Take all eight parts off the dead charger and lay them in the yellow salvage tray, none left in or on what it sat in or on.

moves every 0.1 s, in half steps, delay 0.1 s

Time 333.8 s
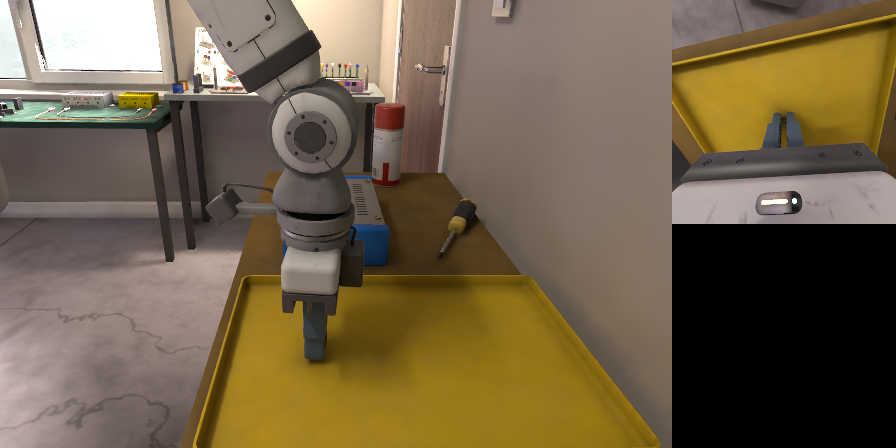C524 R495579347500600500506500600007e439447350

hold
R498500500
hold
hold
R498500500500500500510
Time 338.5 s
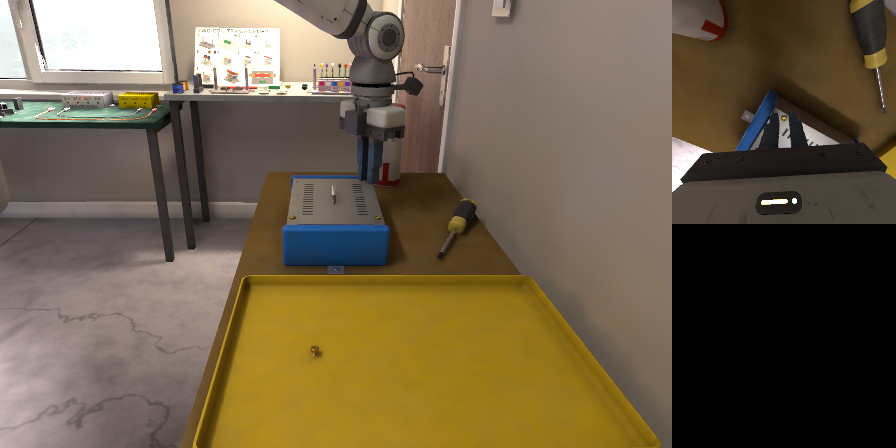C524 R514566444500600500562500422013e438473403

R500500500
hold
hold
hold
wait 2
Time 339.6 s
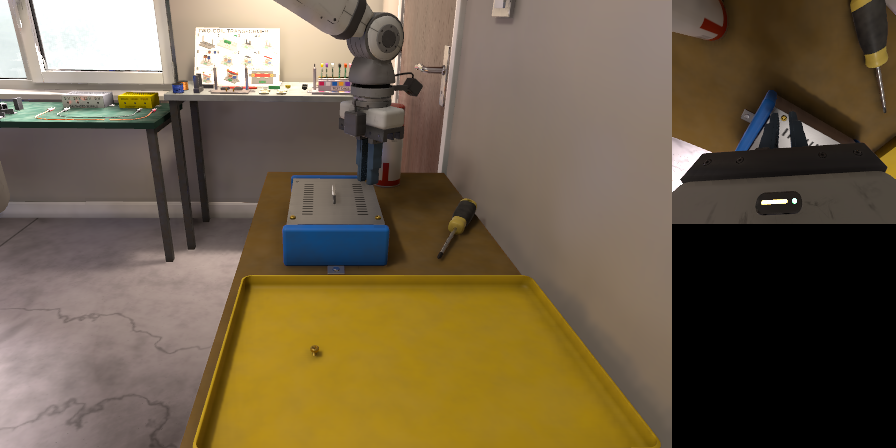C524 R514566444500600500562500422011e438473403

hold
hold
R500500500500494502500
R500500500500470500500
R500500500500442500500
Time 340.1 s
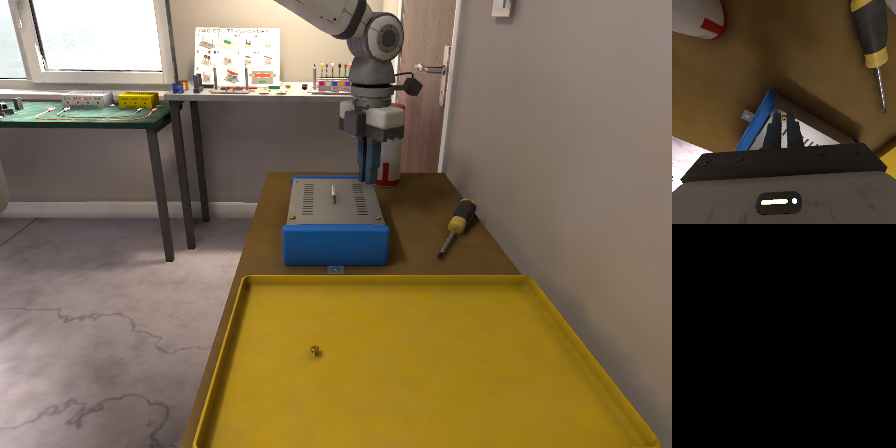C524 R514566443500600500565500424007e438473403

R500500500500414500500
R500500500500396502500
R500500500500388502500
R498500500502386502500
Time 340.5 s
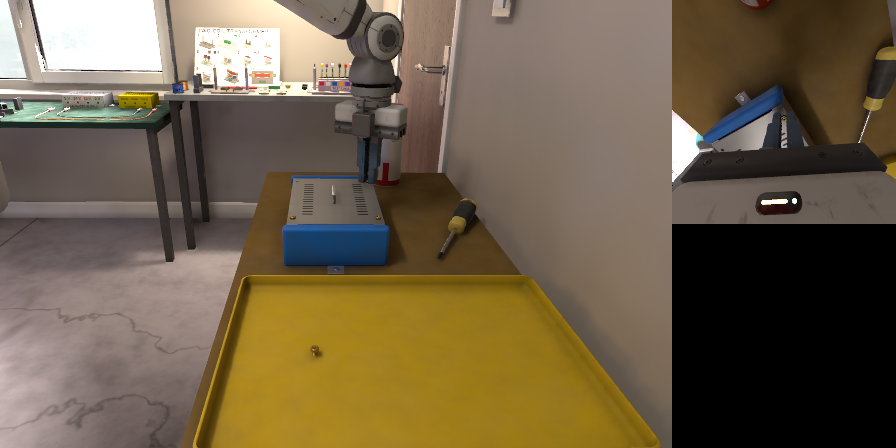C524 R514566443500600499598500479007e438473403

R498500500502386502500
R498500500500386502500
R498500500500386502500
R498500500500386502500
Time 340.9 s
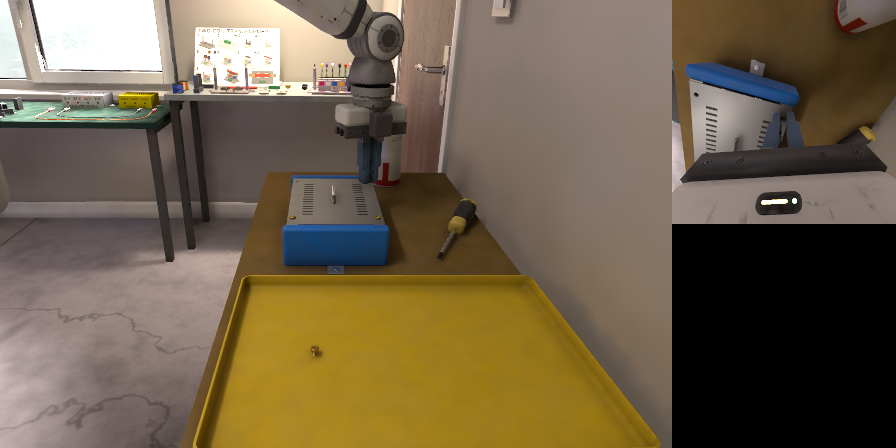C524 R514566443500600500582500558007e438473403

R498500500500386502500
R498500500500386502500
R498500500500386502500
R498500500500386502500
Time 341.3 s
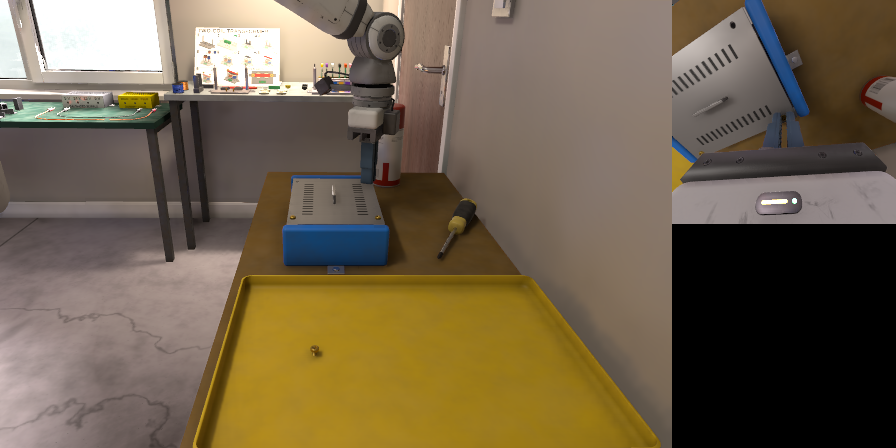C524 R514566443500600500523500597007e438473403

R498500500500384500500
R498500500500384500500
R498500500500386502500
R498500500500386502500
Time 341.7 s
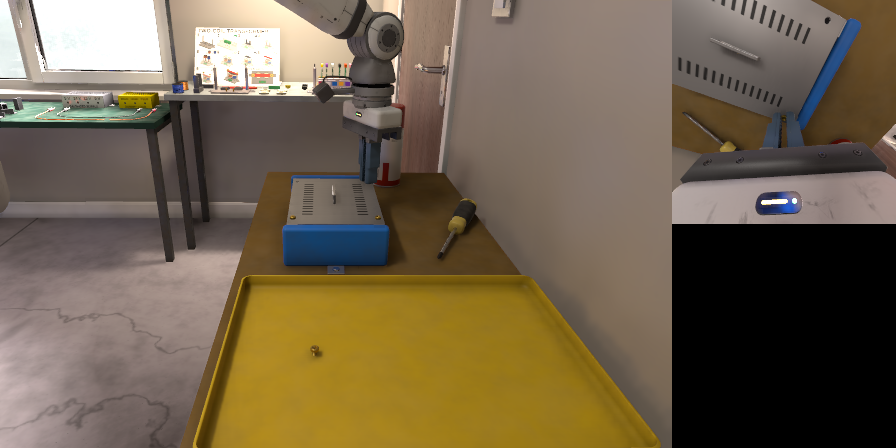C524 R514566444500600500435501576007e438473403

R498500500500386502500
R498500498502386502500
R498500498502386502500
R498500498500386502500
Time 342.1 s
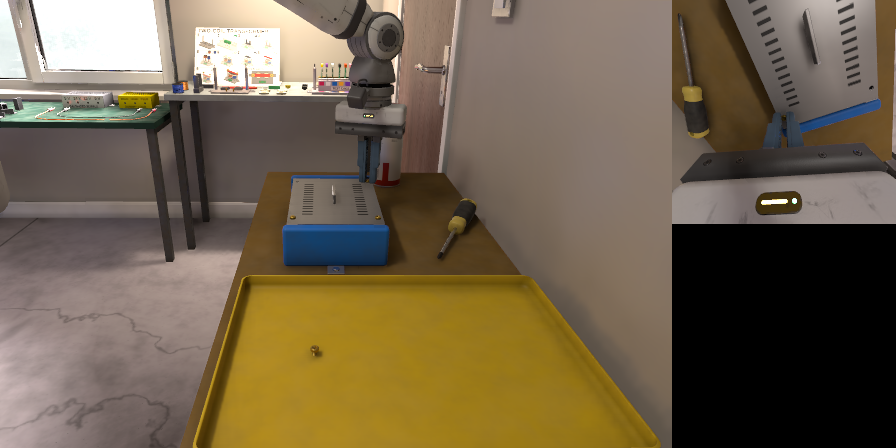C524 R514566444500600500401500513007e438473403

R498500498500386502500
R500500498500386502500
R500500498500386502500
R500500500500386502500
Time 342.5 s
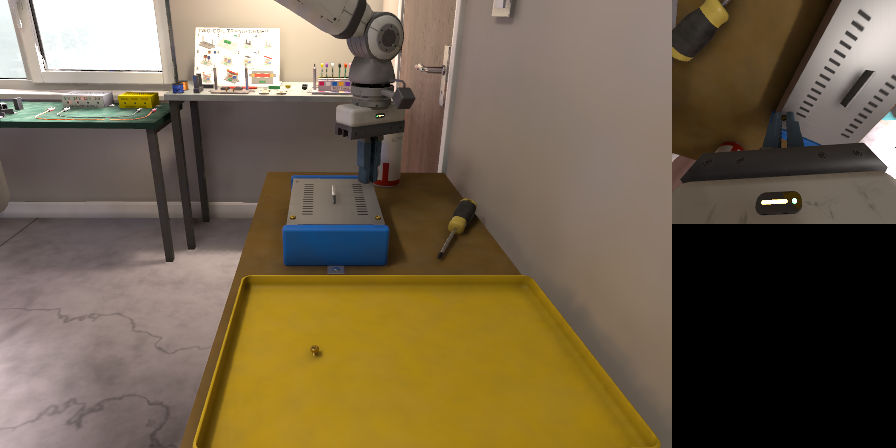C524 R514566444500600500430500428007e438473403

R500500500500386500500
R500500500500388500500
R500500500502402500500
R500500500502424502510
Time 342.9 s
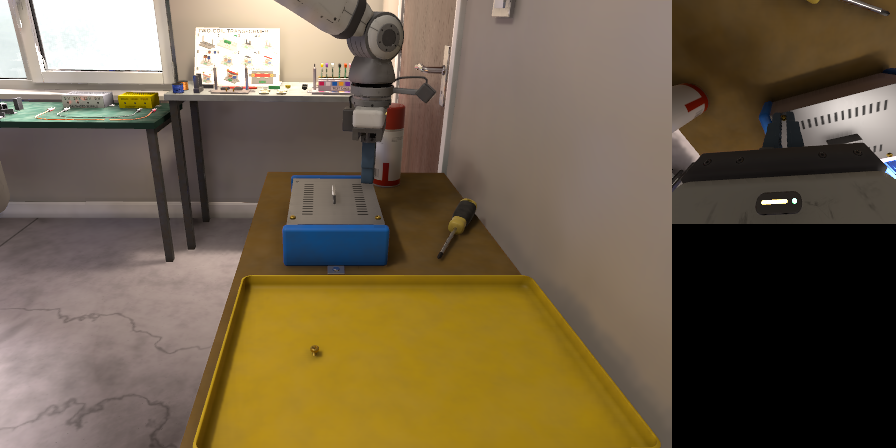C524 R514566444500600500495500400007e438473403

R500500500500456502507
R500500500500484500500
hold
R500500500500506500500
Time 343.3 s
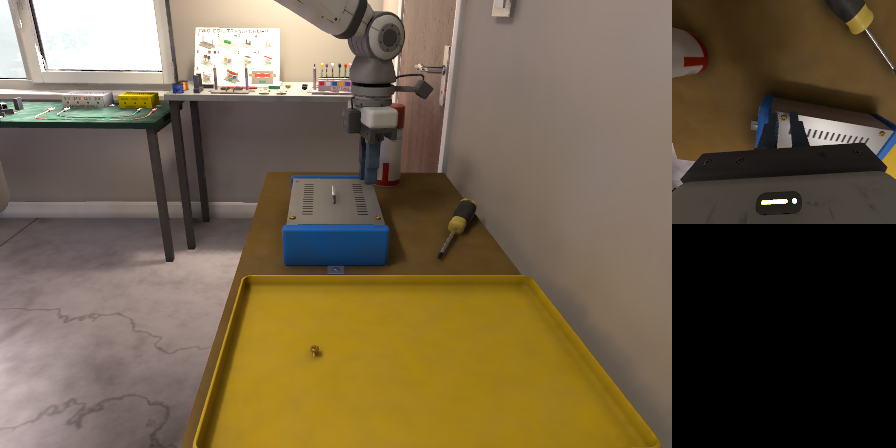C524 R514566443500600500531500405014e438473403

R500498500500530500500
R500498500500558500500
R500498500500586500500
R500498500500604500500
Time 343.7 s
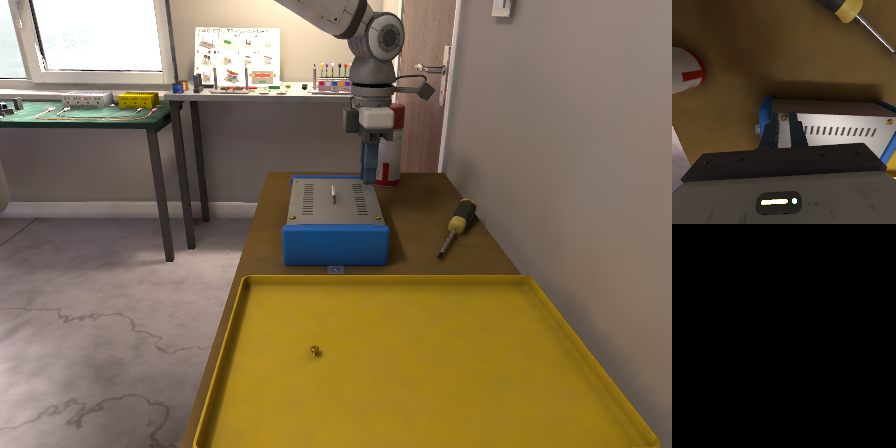C524 R514566443500600500502500400014e438473403

R500500500498612500500
R500498500498614500500
R498500500498614498500
R498500500500614498500
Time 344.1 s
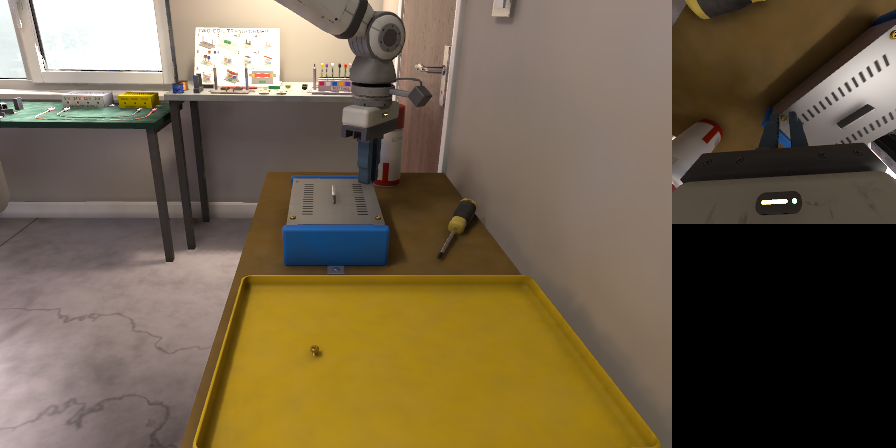C524 R514566443499600500437499422014e438474403

R500500500500614500500
R502498500500614500500
R500500500498614500500
R498500500498614500500
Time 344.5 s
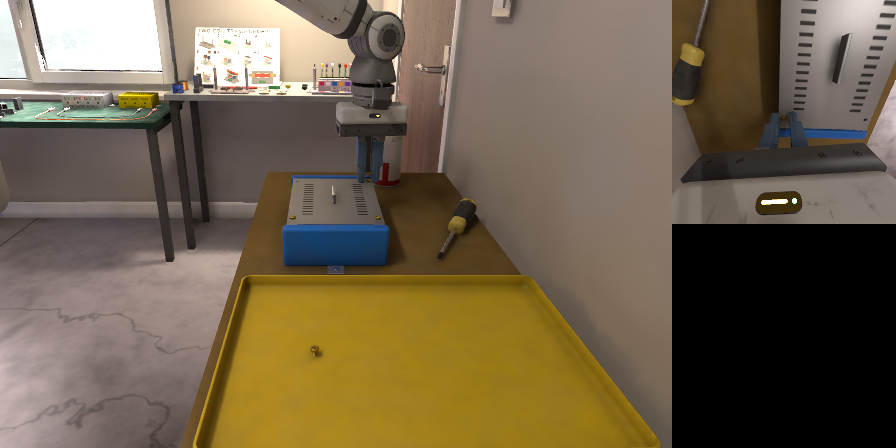C524 R514566443500600500400500504014e438473403

R498500500500614500500
R500500500500614500500
R500498500498614500500
R500500500498614500500
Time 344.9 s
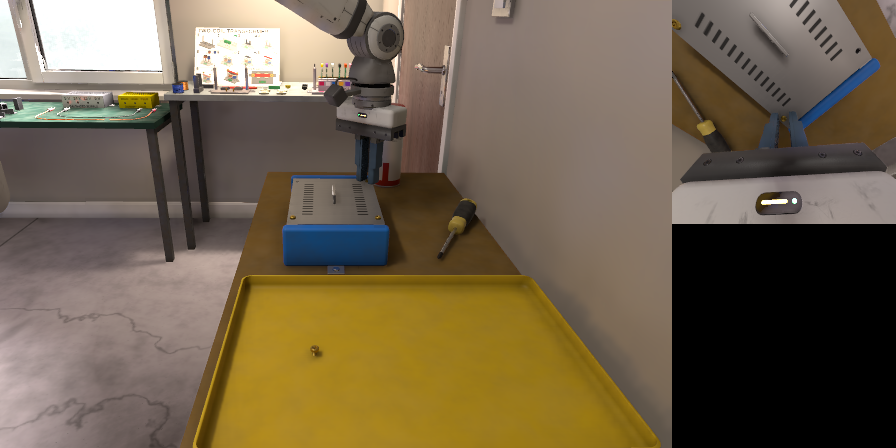C524 R514566444500600500428500570014e438473403

R500500500500614500500
R500500500500616498500
R500500500500616500500
R498500500500614500500
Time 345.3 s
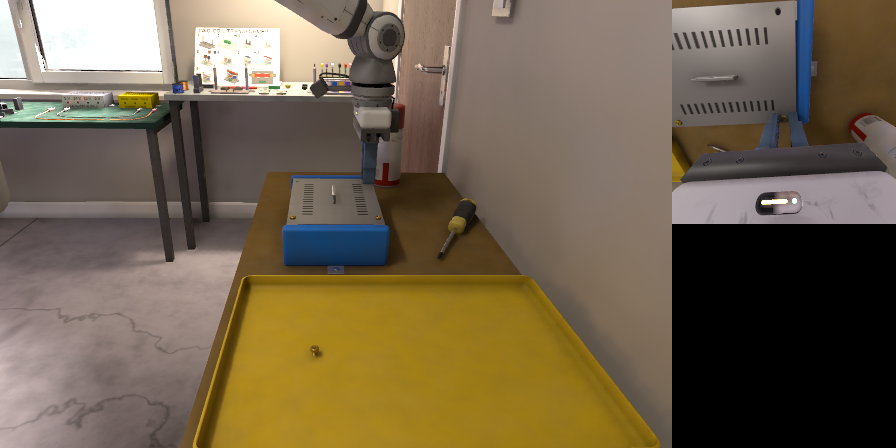C524 R514566443500600500503500600014e438473403

R500498498498614500500
R500498500498614500500
R500500502500614500500
R500500500500614498500
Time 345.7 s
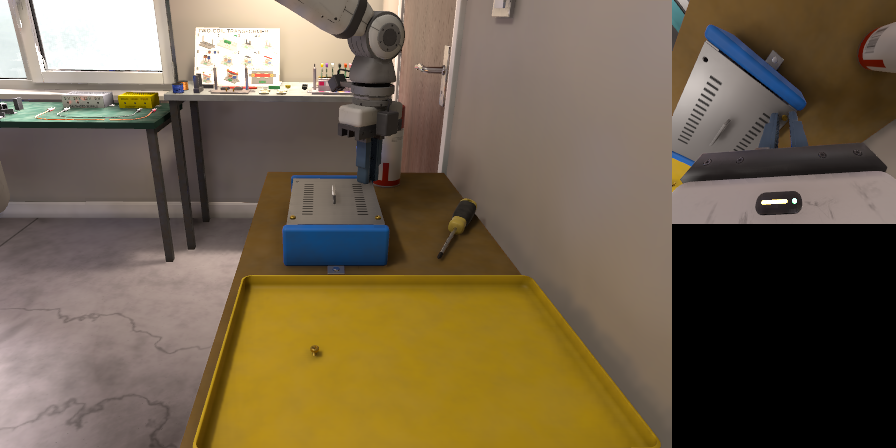C524 R514566443500600500576501565014e438473403

R500500498498614498500
R500498500498614500500
R500500500500614500500
R500500500500612500500
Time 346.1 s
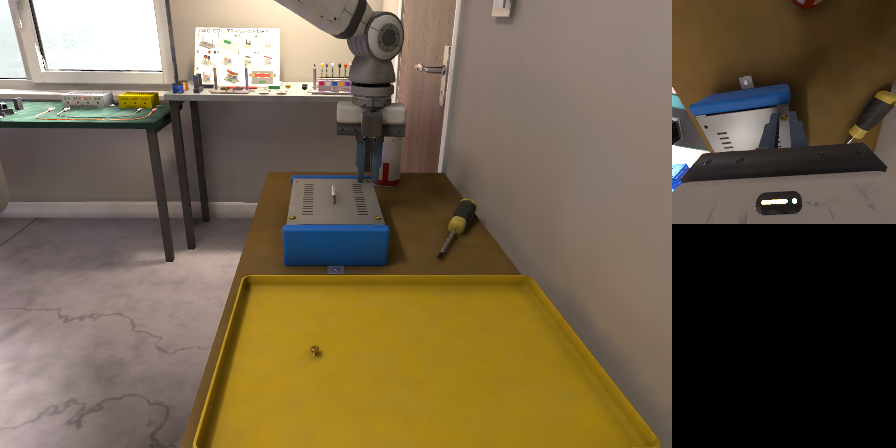C524 R514566444500600499599500488014e438473403

R500500500500596498500
R500502500500576500500
R498502500500544500500
R500500500
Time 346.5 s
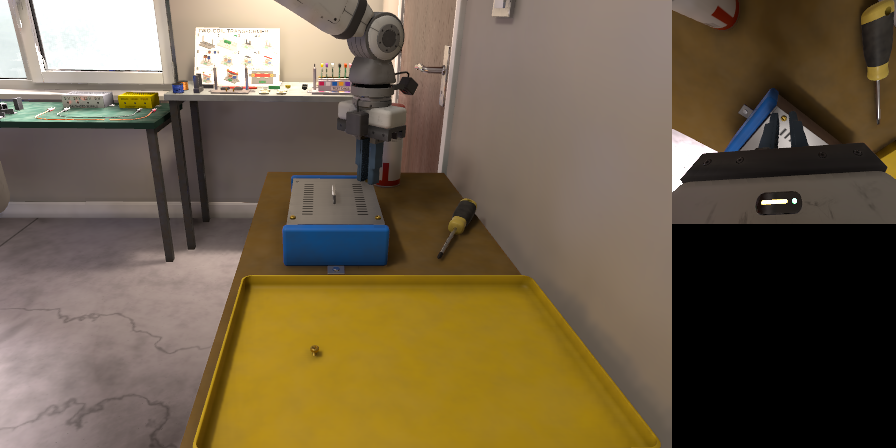C524 R514566444500600500565500424014e438473403

hold
R500500500500500500486
hold
hold
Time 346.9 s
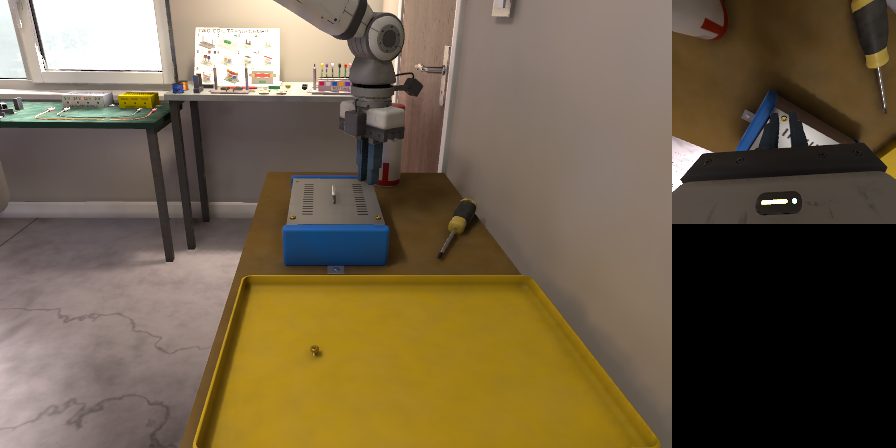C524 R514566444500600500563500422009e438473403

hold
hold
hold
R498500500500476500500
R498500500500458500500
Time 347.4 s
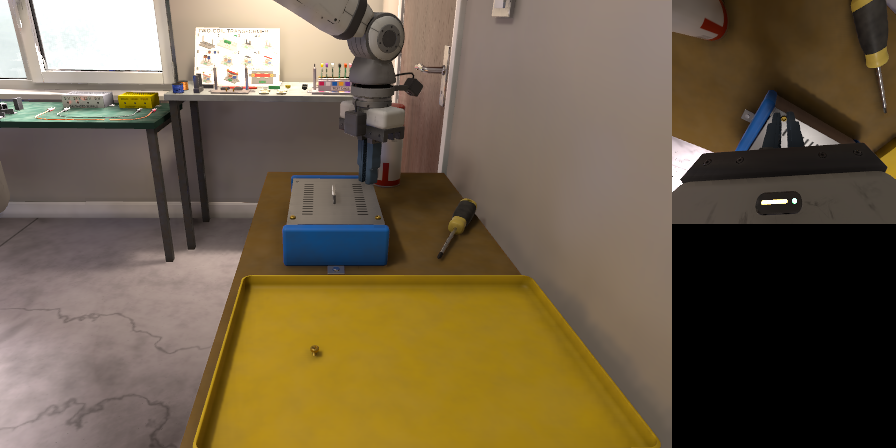C524 R514566444500600500564500423007e438473403

R498500500500466500500
hold
hold
hold
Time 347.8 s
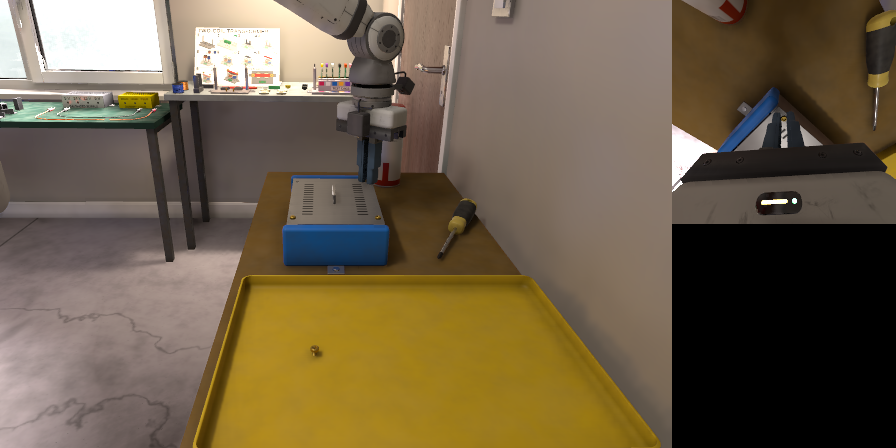C524 R514566444500600500578500437007e438473403

R498500500500484500500
R498500500500462500500
R498500500500430500500
R498500500500402500500
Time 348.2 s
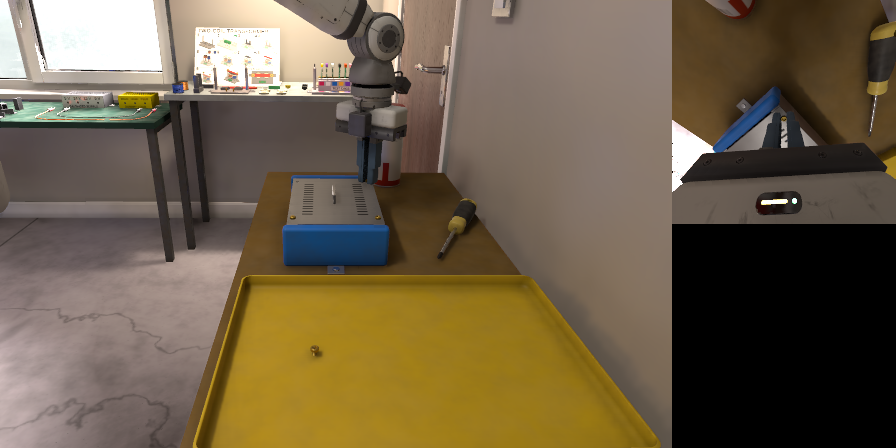C524 R514566444500600500588500452007e438473403

R498500500500388500500
R498500500500386500500
R498500500500386502500
R498500500500384502500
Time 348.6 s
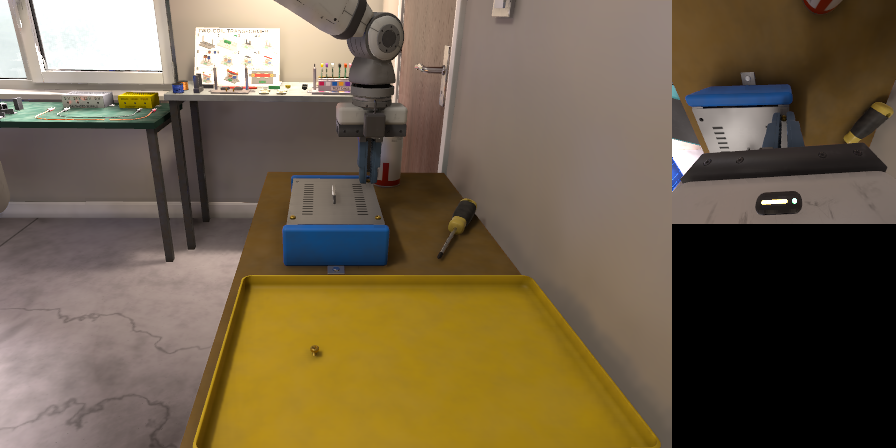C524 R514566443500600500595500530007e438473403

R498500500500384502500
R498500500500386502500
R498500500500386502500
R498500500500386502500
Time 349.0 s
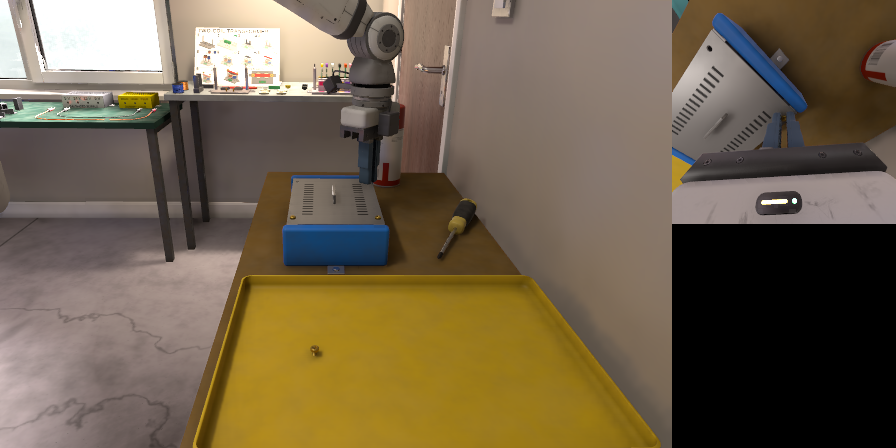C524 R514566444500600500542500591007e438473403

R498500500502386502500
R498500500502386502500
R498500500502386502500
R498500500500386502500
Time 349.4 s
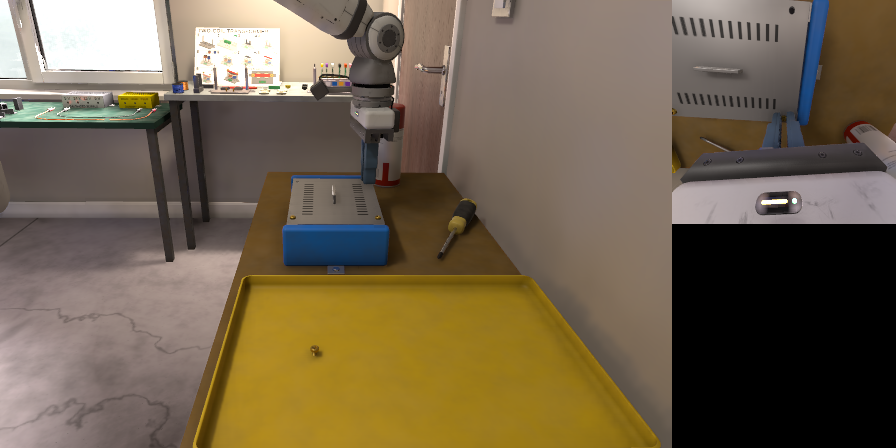C524 R514566444500600500461500592007e438473403

R498500500500386500500
R498500500502386500500
R498500500502386502500
R498500500500386502500
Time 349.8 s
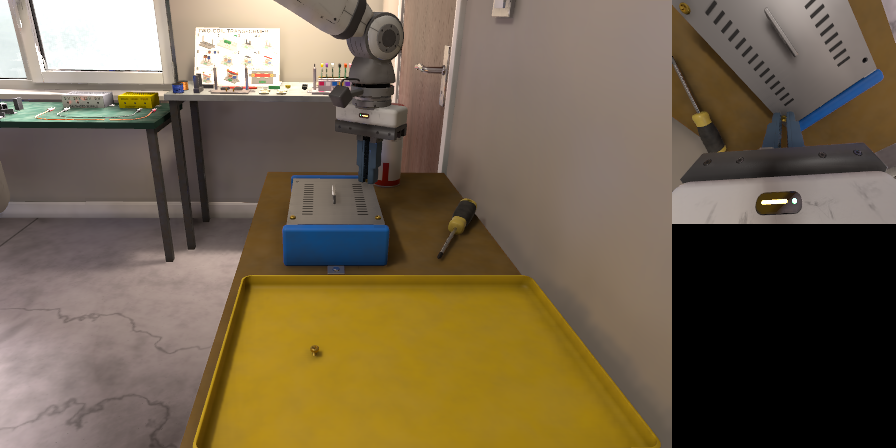C524 R514566444500600500406500534007e438473403

R498500500500386502500
R498500500500386502500
R498500500500386502500
R498500500502386502500
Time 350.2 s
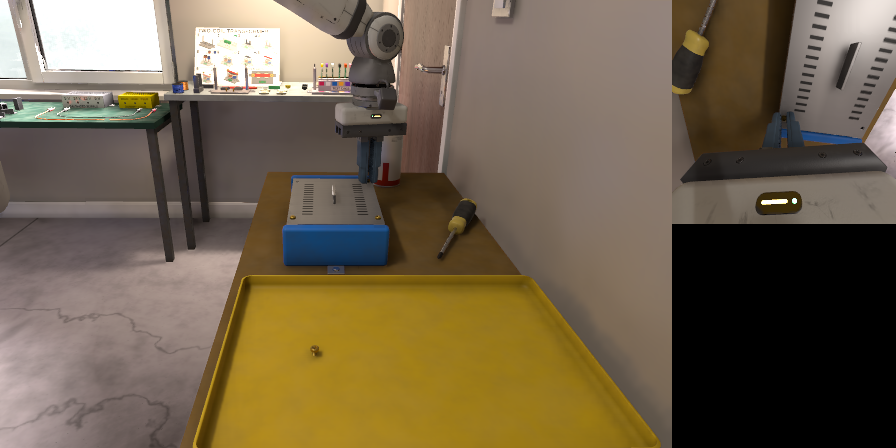C524 R514566444500600499412500453007e438473403

R498500500502384502500
R498500500502384502500
R500500500500386500500
R500500500500392500500
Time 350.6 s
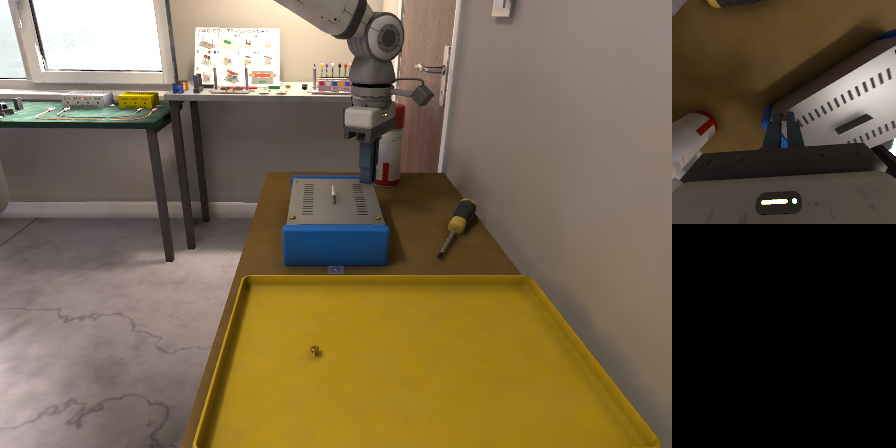C524 R514566444500600500475500403007e438473403

R500500500500416502500
R500500500500444502510
R500500500500472500506
R500500500502490500500
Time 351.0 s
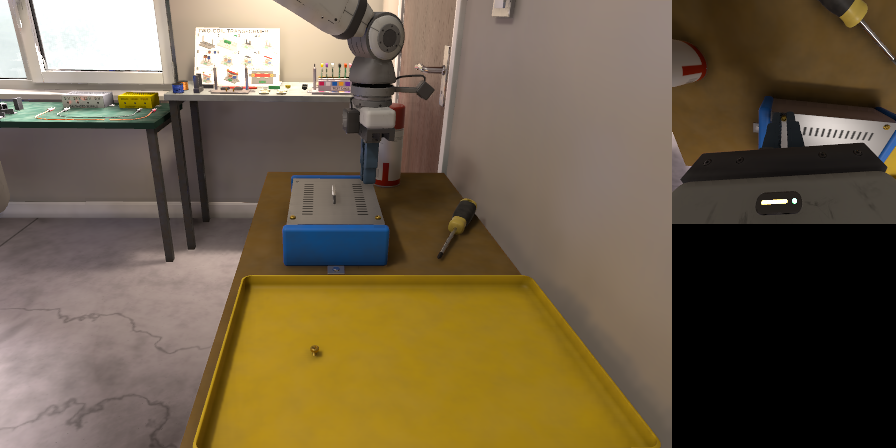C524 R514566444500600499529500404015e438474403

hold
R500498500500506500500
R500498500498530500500
R498496500500558500500
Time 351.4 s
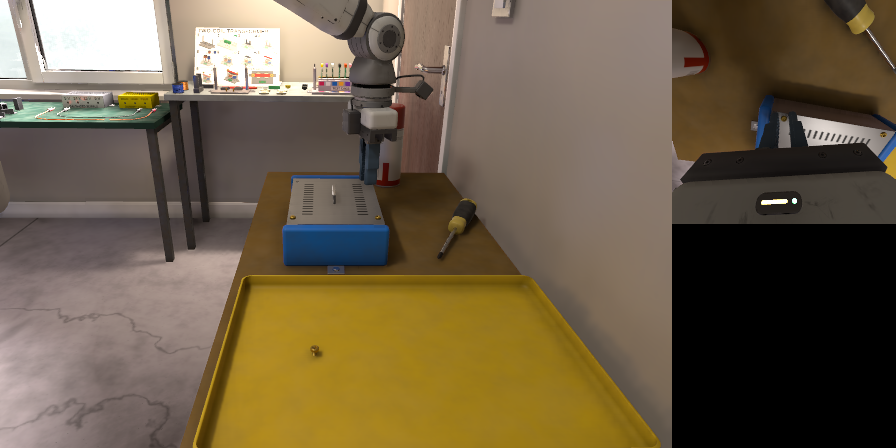C524 R514566444500600500527500404014e438473403

R500498500500586500500
R500498500500604500500
R500500500498612500500
R500500500498614500500
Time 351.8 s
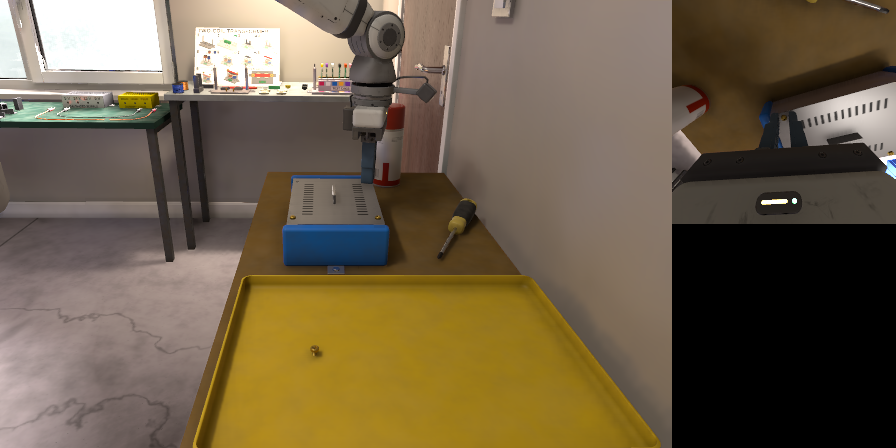C524 R514566444500600500464500407014e438473403

R500500500498614498500
R500500500498614498500
R498498500500614500500
R498500500500614500500
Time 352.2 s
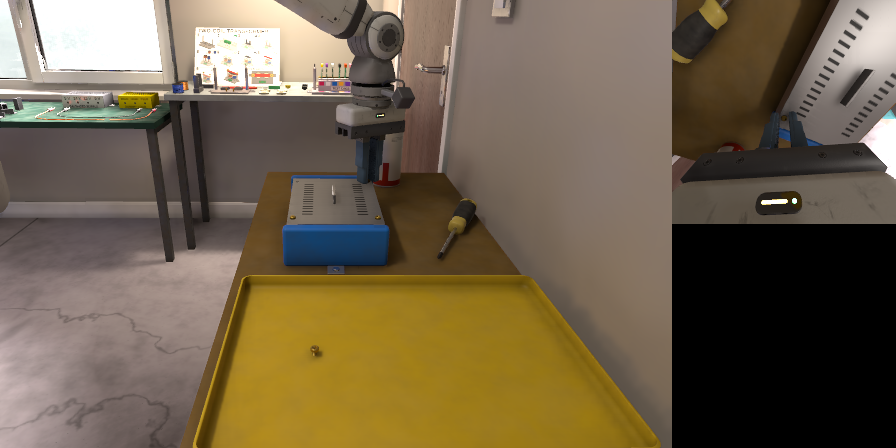C524 R514566444500600500407500464014e438473403

R500500498500614500500
R500500500498614500500
R500498500498614500500
R500500500500614500500
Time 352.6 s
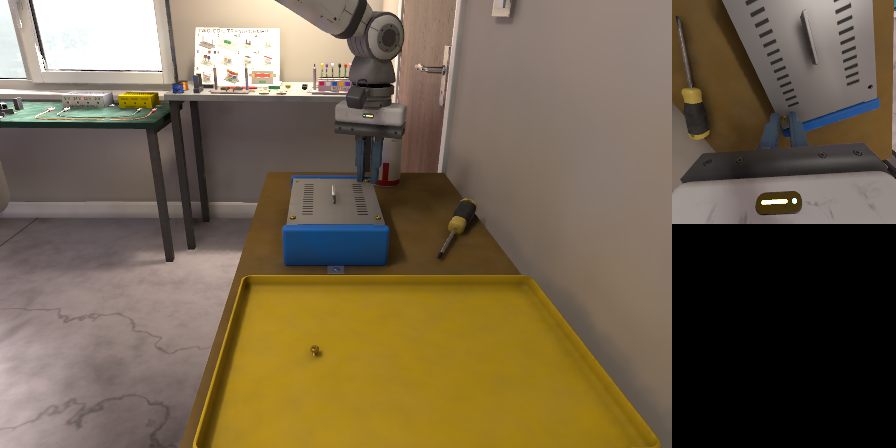C524 R514566444500600500410500544014e438473403

R500500500500614498500
R500500500500614500500
R498498500500614500500
R500500500498614500500
